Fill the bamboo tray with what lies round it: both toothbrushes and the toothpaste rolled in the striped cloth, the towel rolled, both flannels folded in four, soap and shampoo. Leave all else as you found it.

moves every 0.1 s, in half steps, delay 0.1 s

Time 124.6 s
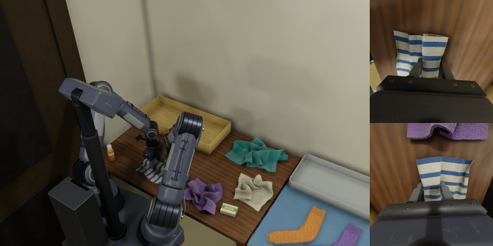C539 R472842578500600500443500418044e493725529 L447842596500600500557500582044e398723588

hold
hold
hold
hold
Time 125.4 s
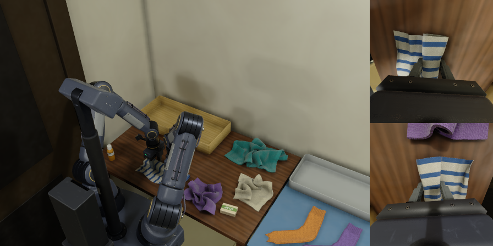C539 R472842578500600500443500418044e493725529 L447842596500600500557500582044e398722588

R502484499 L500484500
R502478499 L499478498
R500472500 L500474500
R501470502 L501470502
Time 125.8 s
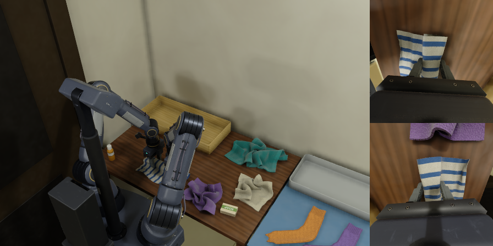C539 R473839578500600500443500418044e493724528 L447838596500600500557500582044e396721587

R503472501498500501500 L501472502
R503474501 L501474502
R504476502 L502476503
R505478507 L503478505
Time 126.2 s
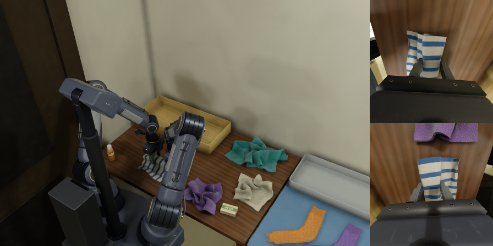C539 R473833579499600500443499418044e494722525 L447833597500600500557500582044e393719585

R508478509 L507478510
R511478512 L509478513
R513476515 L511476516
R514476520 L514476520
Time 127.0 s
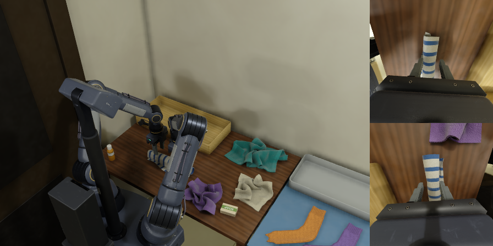C539 R478824586499600500443499418042e496722523 L452824604500600500557500582042e392719584

R510484515 L512486514
R506492508 L507492507
R501498502500500500497 L503496501500500500497
hold
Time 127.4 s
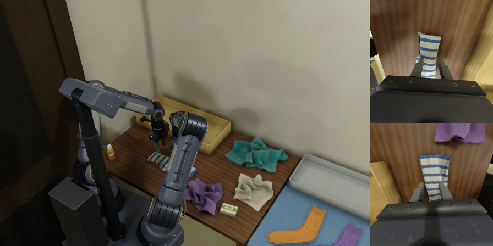C539 R480822589500600500443500418037e496722524 L454822607500600500557500582036e392719585

R499498498500500500497 L499498498500500500497
hold
R499500498500500500497 L499500498500500500497
hold
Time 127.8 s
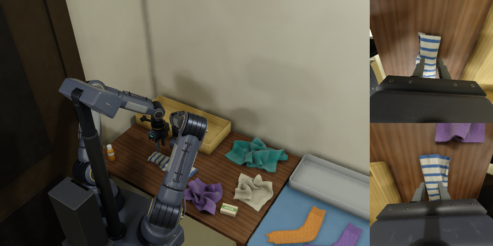C539 R480822589500600500443500418031e496722524 L454822607500600500557500582030e392719585

R501498497500500500497 L501498497500500500497
hold
R499498498500500500497 L499498498500500500497
hold
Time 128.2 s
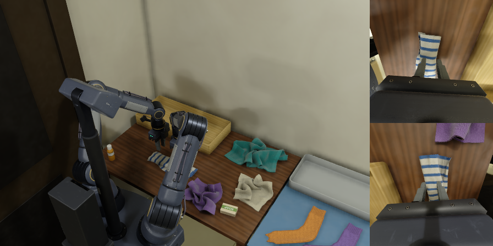C539 R480822589500600500443499418025e497722524 L454822606500600499557500582024e392720585

R499500498500500500497 L499500498500500500497
hold
R501498497502500499497 L501498497502500499497
hold
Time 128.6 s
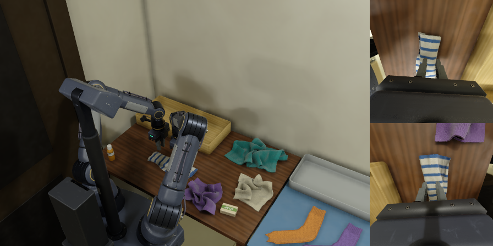C539 R480822589500600500443499418019e496723524 L454822607500600499557500582018e392720585

R499498498500500500497 L499498498500500500497
hold
R499500498500500500497 L499500498500500500497
R501498497 L501498497
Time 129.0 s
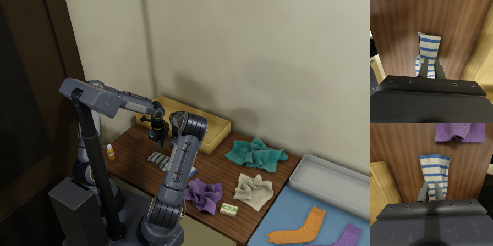C539 R480822589500600500443500418013e496723524 L454822607500600499557500582012e392720585

R501498497500500500497 L501498497500500500497
hold
R499500498500500500497 L499500498500500500497
hold
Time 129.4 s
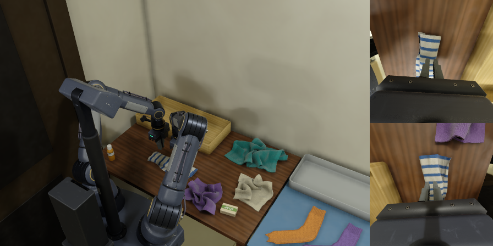C539 R480822589500600500443500418003e496722524 L454822606500600499557500582003e392720585

R499500496500500500522 L496500498500500500519
R500502493 L493500497
R501504487 L491504497
R501510480 L482510495
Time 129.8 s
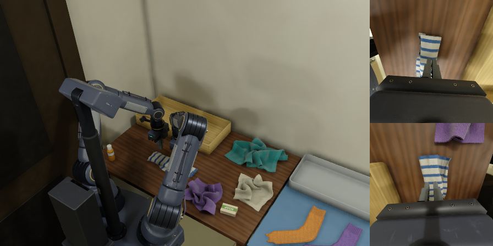C539 R480823588500600499443499418017e496722524 L453822606500600499557500582006e392719585

R501514473 L475516495
R502518467 L469520494
R502520464 L468520493
R501524463 L465522492
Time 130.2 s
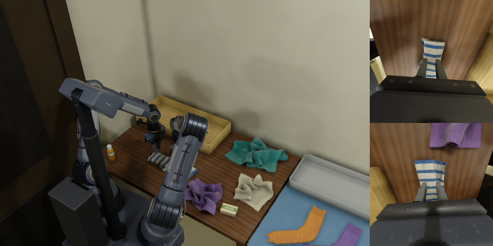C539 R480826583500600500443500418024e497721522 L448826606500600499557500582021e390719585

R502524464 L465526492501500502500
R502526467 L468526493
R501526470 L473526492
R500524476 L478524493
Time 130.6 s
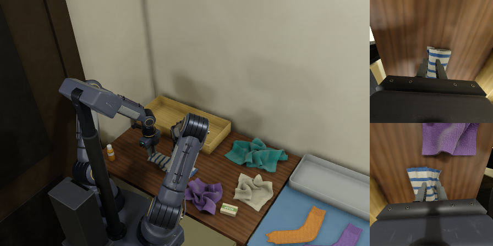C539 R481832576500600500443500418024e498721520 L441832604500600500557500582021e388719585

R500522483 L484522494
R501524487 L492522496
R500526490 L495524496
R500524493 L497524495
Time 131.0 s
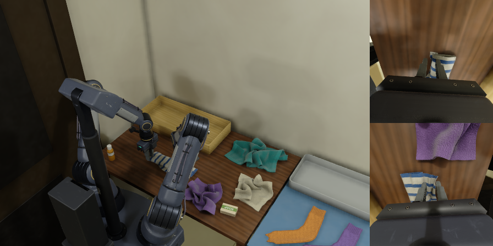C539 R481837573500600499443499418024e498721521 L438837604500600500557500582021e388720586

R498522494 L497522495
R499518496 L498516497
R501510497 L499510498
R501504497
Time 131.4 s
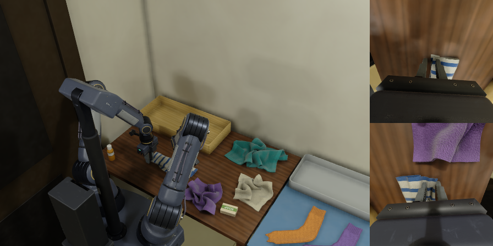C539 R481841572500600499443499418024e498723524 L438841603500600500557500582021e390722588

hold
hold
hold
hold
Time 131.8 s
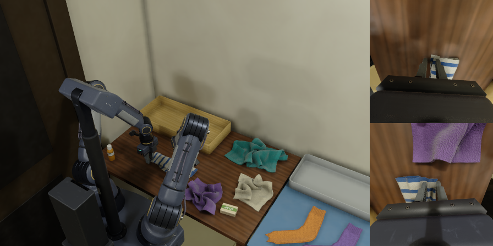C539 R481842572500600499443500418024e498723524 L438841603500600500557500582021e391722589

hold
R499500498 L499500498
R499502498 L499502498
R499504498
R501504497 L499502498
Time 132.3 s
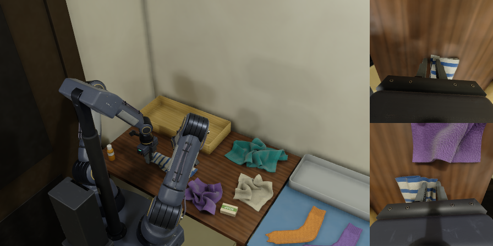C539 R481842572500600499443500418024e498724524 L438842603500600500557500582021e391722589

R501504497
R501504497
L499504498
R501504497500500500492 L499504498500500500494
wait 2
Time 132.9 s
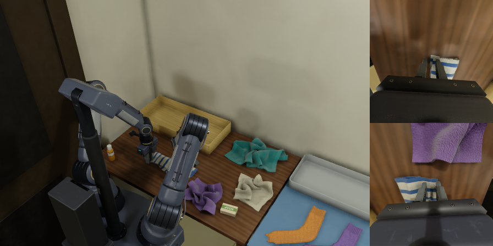C539 R481842572500600500443500418024e498724525 L438842604500600500557500582021e391722589

R499502498
R499502498502500499497
hold
R501504497500500500495 L499502498500500500494
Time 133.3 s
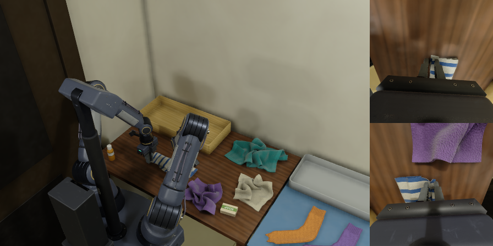C539 R481842572500600500443500418013e498724525 L438842604500600500557500582015e391722589

hold
R502502499500500500497 L499502496500500500497
hold
R499502498500500500497 L499504498500500500497
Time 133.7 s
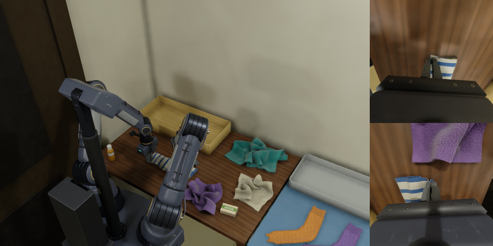C539 R481842572500600500443500418002e498724525 L438842603500600500557500582004e391722589

R499504498 L499504498
L499504498
hold
R501502497 L498502497
hold
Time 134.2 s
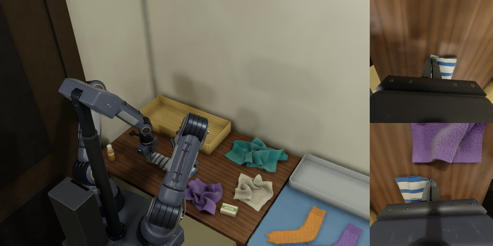C539 R481842572500600500443500418002e498724525 L438841604500600501557499582003e391722588

hold
hold
R499504498
L499504498
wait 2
R502500499 L499502498
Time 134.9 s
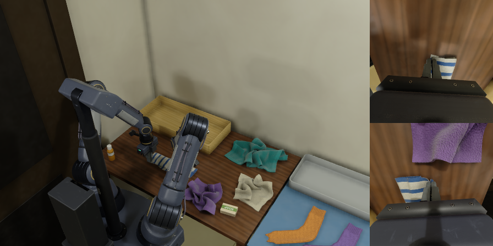C539 R481842572500600500443500418002e498724525 L438841604500600501557499582002e390722588

R503498501 L500500500
R503492505 L501494502
R505484507 L503490505
R507478510 L505486507
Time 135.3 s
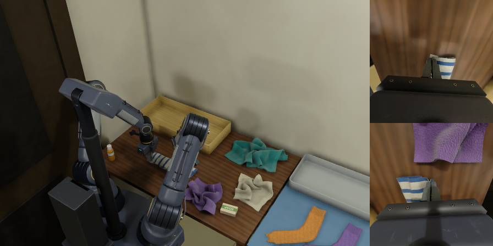C539 R481842573500600500443500418002e498724525 L438840604500600500557500582002e390722588

R510474510 L506482508
R510472515 L507478510
R510472515 L508478509
R510472515 L510478510
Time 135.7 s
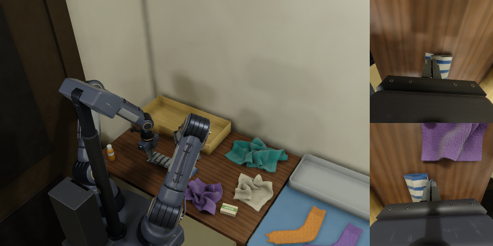C539 R483836576500600500443500418002e499723522 L440837606500600500557500582002e389721588

R511472512 L508478509
R511472512 L507480510
R511474512 L507480510
R508476512 L506482508
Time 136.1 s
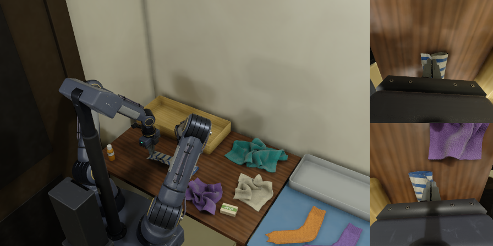C539 R486831579500600500443500418002e500722521 L441833608500600500557500582002e388720587

R506482508 L505486507
R503486505 L502490503
R502492503 L501494502
R501496502
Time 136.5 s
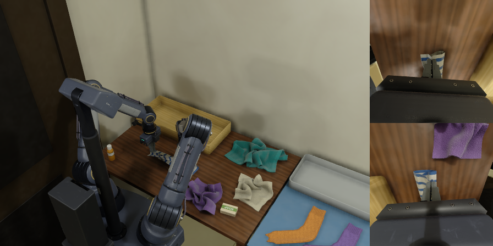C539 R487827581500600500443500418002e500721520 L442830610500600500557500582002e388720586

hold
hold
hold
R498500494 L498500494
R496502491 L495502489
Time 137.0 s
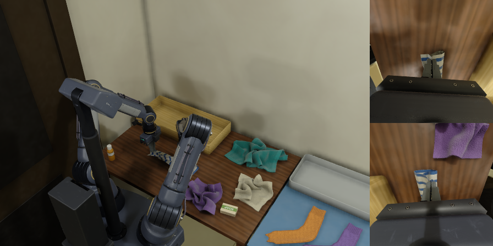C539 R487827581500600500443500418002e500721520 L442830610500600500557500582002e388720586

R490506485 L489506484
R487510482 L485512479
R485512479 L485516479
R487512477 L487516477
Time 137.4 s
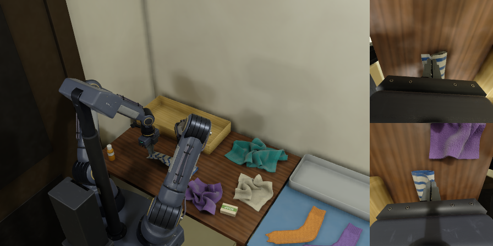C539 R485829578500600500443500418002e500721519 L440832607500600500557500582002e387720586

R485512479 L489514481
R487514482 L493514486
R491514487 L495514493
R494516487 L498514497
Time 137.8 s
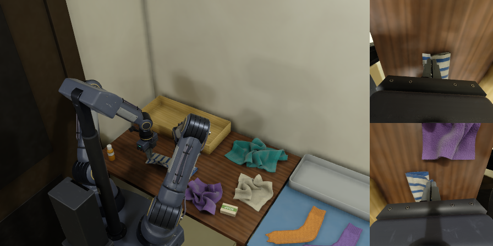C539 R482832574500600500443500418002e499720519 L438835604500600500557500582002e387719586

R494514492 L500514500
R494516492 L502514499
R494516492 L500514500
R496514491 L500512500
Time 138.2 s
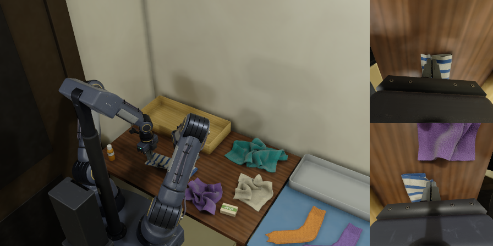C539 R481835573500600500443500418002e499721520 L438839604500600500557500582002e389721587

R497510492 L500510500
R498506497 L502506499
R499502498
hold
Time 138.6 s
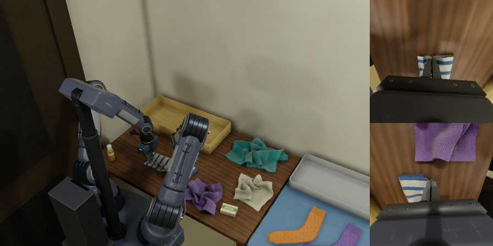C539 R481837572500600500443500418002e498721521 L438841604500600500557500582002e390722588

R501500497
hold
L499500498500500500514
hold
L497502499500498500500
hold
